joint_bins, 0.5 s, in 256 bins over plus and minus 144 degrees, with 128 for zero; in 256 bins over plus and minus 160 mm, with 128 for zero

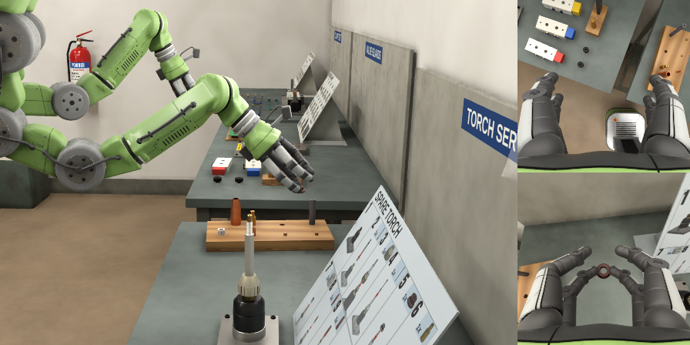R joints 6 -11 62 72 138 94 -102, 642 -315 1019, 66 -30 -69, -42 -91 0, 32, tips 18 -24 147, 18 24 146, -18 15 148, -18 -16 148. L joints 13 -22 94 64 60 -140 134, 535 274 1096, 46 0 -89, 0 -100 0, 126, tips 18 74 147, 18 -74 147, -18 -74 147, -18 74 147. Torso joints 714. Base. Camera 177 -1447 1363, 30 92 -26, 95 -31 1

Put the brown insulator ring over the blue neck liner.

140 119 134 136 129 135 120 65 128 128 128 128 128 128 128 128 128 128 128 128 128 128 128 128 128 128 128 255 128 128 128 128 128 128 128 128 128 128 128 128 128 128 128 128
